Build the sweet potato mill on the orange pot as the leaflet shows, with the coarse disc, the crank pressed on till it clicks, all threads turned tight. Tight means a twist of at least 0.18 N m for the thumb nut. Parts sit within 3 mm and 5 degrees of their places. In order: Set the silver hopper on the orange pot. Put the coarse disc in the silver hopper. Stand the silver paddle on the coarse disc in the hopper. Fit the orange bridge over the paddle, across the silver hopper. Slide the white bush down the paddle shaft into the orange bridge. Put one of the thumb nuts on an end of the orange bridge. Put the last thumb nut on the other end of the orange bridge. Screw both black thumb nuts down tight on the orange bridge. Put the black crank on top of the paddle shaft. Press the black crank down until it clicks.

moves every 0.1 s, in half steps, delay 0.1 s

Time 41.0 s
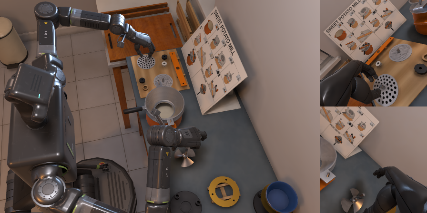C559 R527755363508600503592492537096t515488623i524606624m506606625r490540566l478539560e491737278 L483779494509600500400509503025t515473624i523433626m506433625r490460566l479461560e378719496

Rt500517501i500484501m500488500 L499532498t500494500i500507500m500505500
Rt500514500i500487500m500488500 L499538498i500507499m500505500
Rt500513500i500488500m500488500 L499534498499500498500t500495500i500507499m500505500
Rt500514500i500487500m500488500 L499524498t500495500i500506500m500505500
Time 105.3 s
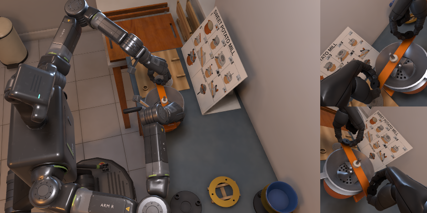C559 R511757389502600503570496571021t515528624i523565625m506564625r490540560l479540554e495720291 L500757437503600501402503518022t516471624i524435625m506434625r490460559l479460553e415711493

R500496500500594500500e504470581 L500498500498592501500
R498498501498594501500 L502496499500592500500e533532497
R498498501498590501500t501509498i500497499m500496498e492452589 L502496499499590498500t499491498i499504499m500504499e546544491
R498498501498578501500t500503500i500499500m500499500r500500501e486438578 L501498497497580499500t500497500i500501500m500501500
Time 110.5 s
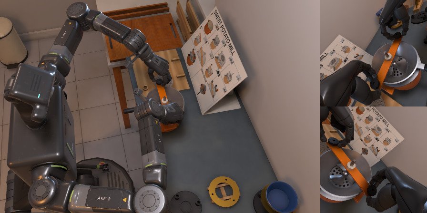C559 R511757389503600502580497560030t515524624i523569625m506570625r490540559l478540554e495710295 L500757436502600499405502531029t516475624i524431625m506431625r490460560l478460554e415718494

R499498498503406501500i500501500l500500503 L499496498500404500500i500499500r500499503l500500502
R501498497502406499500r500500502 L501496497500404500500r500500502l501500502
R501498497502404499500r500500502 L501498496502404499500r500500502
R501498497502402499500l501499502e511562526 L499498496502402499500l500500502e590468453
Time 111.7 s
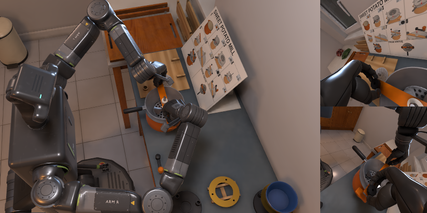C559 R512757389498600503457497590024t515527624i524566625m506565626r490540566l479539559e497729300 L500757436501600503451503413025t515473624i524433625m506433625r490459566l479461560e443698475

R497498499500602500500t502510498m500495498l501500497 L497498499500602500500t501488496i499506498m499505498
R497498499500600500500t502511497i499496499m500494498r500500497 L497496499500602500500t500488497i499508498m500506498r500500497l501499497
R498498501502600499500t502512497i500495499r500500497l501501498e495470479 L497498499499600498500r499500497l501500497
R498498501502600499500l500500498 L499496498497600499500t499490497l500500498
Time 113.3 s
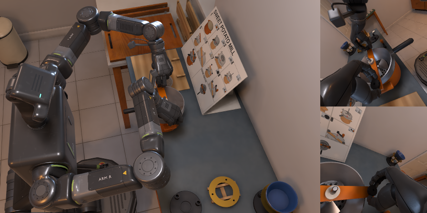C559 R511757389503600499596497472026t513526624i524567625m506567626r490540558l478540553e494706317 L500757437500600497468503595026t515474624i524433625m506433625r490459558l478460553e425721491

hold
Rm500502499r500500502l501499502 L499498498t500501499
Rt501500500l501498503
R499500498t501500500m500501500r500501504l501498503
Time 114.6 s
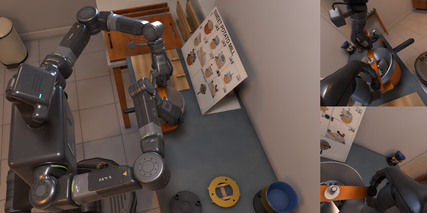C559 R512757389503600499597497476031t515524624i524569625m507570625r490540566l479538559e494706316 L500757437501600497463503593032t515476624i524430625m506430626r490461564l479462558e424721492

R496496495499416498500 L497498497502416499500r500499501
R499496496500408500500 L497496497500408500500l500499501
R499498496503406501500e499524416 L499498496498404501500
R501500497502406499500 L499498496500404500500
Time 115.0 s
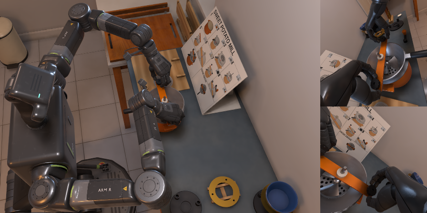C559 R511757389504600500598496521031t515524624i524569625m507570625r490540566l479539560e495708302 L500757437503600498427503568032t515476625i524430625m506430626r491460565l479462559e416719494

R499498498502406499500e493518435 L499498496500406500500
R499498498500404500500 L501496497499406498500
R499496496500406500500 L501496497499404498500
R501500497503408501500 L499498498500406500500
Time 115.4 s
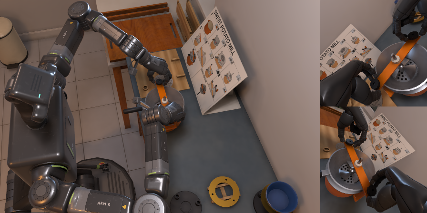C559 R511757389503600502565497576031t515524624i524569625m507570625r490540566l479539560e494712288 L500757436503600500401503511032t515476625i524430625m506430626r490460566l479461559e418716493

R501498497503410501500 L499496498500408500500
R501498497502406499500e513576533 L499498496501404502500e589470451
R497496499499396498500e515586564 L499498496501396502500
R497500499500394500500t500503501i500498501m500496500 L499498496501396502500t500496500i500504500m500505500e585452432
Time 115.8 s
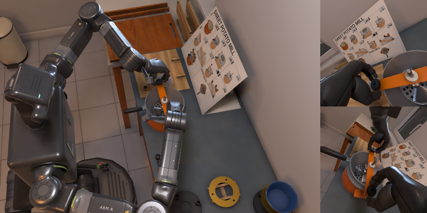C559 R512756389500600504501496600031t515524624i524569625m507570625r490540566l479539560e495722289 L500757437503600501418503443032t515476625i524430625m506430626r490460566l479461559e432711486

R497498499502410499500t500504501i500497501m500495500 L499498498501412502500t500494500i500505500m500506500e562442435
R497496499502440499500t500505500i500496500m500495500 L497494499503440501500i500505500e538444449
R497498497499492498500t500504499m500498499 L496496499503490501500t501497499i500501500m500501499
R497498499499540498500t501509498i499496499m500496499r500501498l500500499 L497496499500540500500t502491498i499502499m500503498r500500498l500500499
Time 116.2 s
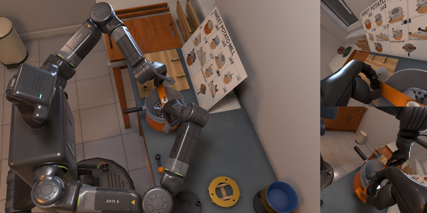C559 R512757389497600504445495583025t515527625i524567626m506566626r490540566l479539560e497730302 L500757436501600503464503407025t514474625i524435625m506434626r490460566l479461559e445702475

R497498497499582498500t501512497i499495499m500495498r500500497l501500497 L497498499500580500500t502486496i499505498m500506497r500500497l501500497e441510549
R497498497500602500500 L497498499500602500500t501486496
R497498499500606500500i499495499m499494498r500500497l501501497 L497496499500606500500t500486496i499506498m500507498r500500497l501499497
R498498501502600499500t502511497i499494498m499493497r500500497 L497496499500602500500r500500497e413534555
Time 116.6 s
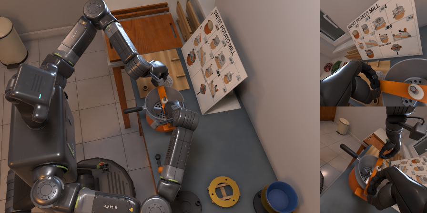C559 R512757388500600503486497599022t514529624i524566626m507566625r490540563l479539557e496729292 L500757436502600503428503431022t516471624i524435625m506435625r491460563l479461557e435703482

R497498499502600499500t502512497i499493498m500492497r500500497l500500498e497474484 L497496499499600498500i499507499l500500498
R497498499503598501500t502515496i499493498r500500497l500500498 L497496499497598499500t499487497r499500497l500500498
R499498498501598502500l500500498 L499496498497598499500
R499496498500596500500r500501497l500501498 L500498500500596500500i499507498r500499497l500499498
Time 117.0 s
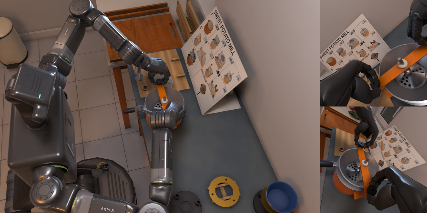C559 R511757389502600503551496586021t514529624i524565625m507565625r491540560l479540555e495723288 L500757436503600501400503492022t516471624i524435625m506435625r490460560l479460554e419710492

R500496500500594500500l500501498 L499498498499592498500
R499498498502592499500 L499498498500592500500
R499498498502592499500t503513497i499494499m499494498r499501499l500501498 L499496498498592501500t499487496i499506498r499499499l500499499
R497498499500592500500t503514496m499493498e498464587 L501496497500592500500m500506498e539538491
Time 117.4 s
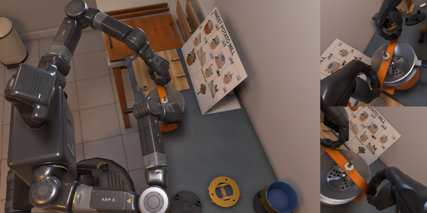C559 R511757389503600502592496539021t514528624i524565625m507565625r491541557l479541552e496719299 L500757437503600499415503553022t516471624i524435625m506435625r490459557l479459552e414715494

R497498499498586501500t501507498i499497499m500497499l500501500e489442582 L499496498499586498500t499494498i500503499m500503499r500499500
R499496498498574501500t499500500i500500499m501500500r501499501l500499501e484432571 L499498498499574498500t500499500i500500501m500499500r501501500l500501501
R499496498500536500500t500499500i500501500m501501500l500499501e484440535 L499496496500538500500t500501500i500499500e527508491
R499498496500488500500t500499500i500502500m500502500 L498498494500488500500t500502500i500499500m500498500
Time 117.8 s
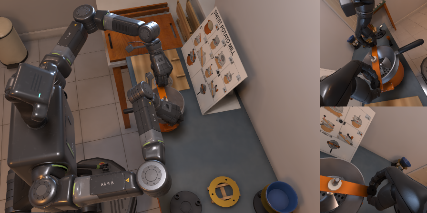C559 R511757389504600499598496483023t513527624i524565625m507565625r490541557l478542551e495709314 L500757437502600497457504590023t516472624i524434625m506434625r490458557l478459552e422720492

R498498494500444500500t501499500i500503500m500502500e501488447 L496498495502444499500t500502500i500498500m500497500
R499498496500418500500t501497500i500504500m500504500 L497496497502418499500t500503500i500496500m500496500
R499498496502406499500i500502500m500502500e506528410 L497496497500406500500i500497500
R497500497502402499500 L499498496500404500500m500499500r500501502l501500502
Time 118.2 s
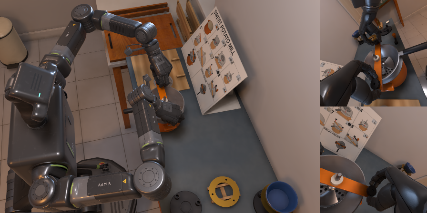C559 R512757389504600500600496501027t514525625i524567625m507567625r491541558l478541552e494705307 L500757437502600498441503581028t516475625i524433626m506432625r491459557l478459552e418719494

R499498498500402500500r499499502l500500502 L499498496500404500500r499499505l500500502
R499496498500404500500t501500500i500501500m500501500r499501505l501499505 L499496498499404498500t499500500r499500505l501502503
R499498498503404501500r499501505 L499498498499404498500r500501504l501502503e537494490
R499496498503406501500r500499503l500500503 L499498498500404500500r500501503l501501503
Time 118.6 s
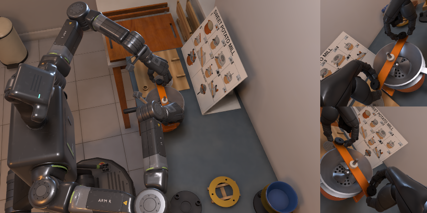C559 R511757389503600501574497568031t514523625i524569625m507569625r490540560l478540554e495712292 L500757436503600500402503522032t516477625i524430625m506430625r490459561l478460555e416717494

R501498497502406499500r500499503l500500502 L501498496500406500500
R501496497502406499500r500500502l500500502 L501496496500406500500r500500502l500500502e580472461
R499498498502402499500r500500502e510560528 L499498496500402500500r500500502
R497498499502396499500r500500502e513568557 L499498498501396502500e590458440
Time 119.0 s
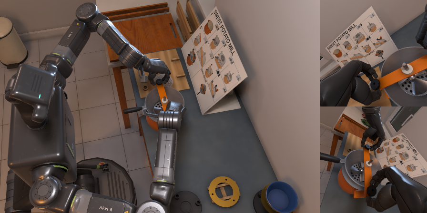C559 R512757389501600503526497596032t515523625i524570625m507570625r490540564l478540558e495720287 L500757436504600501406504466032t515477625i524430625m506430625r490460564l479461558e428714489

R497500499500394500500t500504500i500497500m499496500l501499501 L499500496501394502500t500496500i500504500m500503500l500499501e584440430
R499498498502408499500t500506500i500496500m499495500 L499496498503408501500t500494500i500505500m500505500e564430432
R497496499502436499500t500506500i500496500m500495500 L497496499503436501500i500505500m500505500e539440447
R495498497499488498500t500502500i499500500m500499500 L496496499501486502500t500496499i499502499m500502499
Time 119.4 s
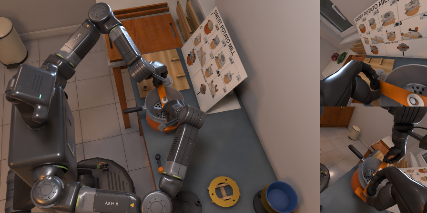C559 R512757389498600503453496588026t515526625i524568625m506567625r490540566l479539559e497729300 L501757436502600503455504411026t515474625i524434626m506433625r490460566l479461559e443704477

R495498497499536498500t500506498i499498499m500497498r500501499l500500499 L496496499500536500500t501491497i499503498m500503498r500499498l500500498
R497498497499576498500t501512497i499495499m500495498r500500497l500500497 L496498499500576500500t502486496i499506498m500506497r500500497
R497498499500596500500t502514496i500494499m500493498 L496496499500596500500t501486496r500500497l501500497e425520559
R497496499500602500500m500493498r500500497l501500497 L497496499500602500500r500500497
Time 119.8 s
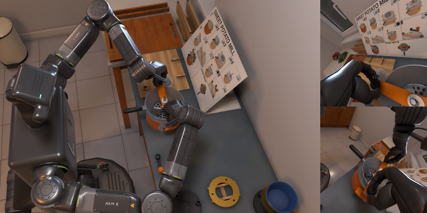C559 R512757389499600503465497594023t514529624i523566625m506566625r490540565l479539558e496729296 L500757436502600503444504418023t516472624i524435625m506434625r490460564l479461558e440701479

R497496499502600499500t502512497i499494499r500500497l501501498 L497496499500604500500i499507498r500500497l501499498
R497498499502598499500t502513496i499493498m499492497r500500497l501501498 L498496501499602498500t499488496r500500497l500500498e415538548
R498498501503600501500r500500497l500500498e500472506 L500496500499600498500t499488497r500500497l500500498
R498498501501600502500i499494498r500500497l500500498 L499496498499598498500
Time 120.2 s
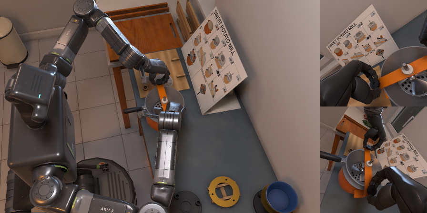C559 R511757389502600503532496595021t514529624i524565625m506565625r490540561l479540555e495723287 L500757436503600501404503472022t516471624i524435625m507434625r490460561l479460555e423707490

R500496500501598502500m500493498l500500498 L499496498499598498500r500499497l500499498
R499496498500594500500t503514497m500494498r500501498l500501498 L500496500499596498500
R499496498500592500500 L500496500499592498500
R499496498500592500500e504476581 L499496498499590498500t499487497i499506499r499499499l500499498
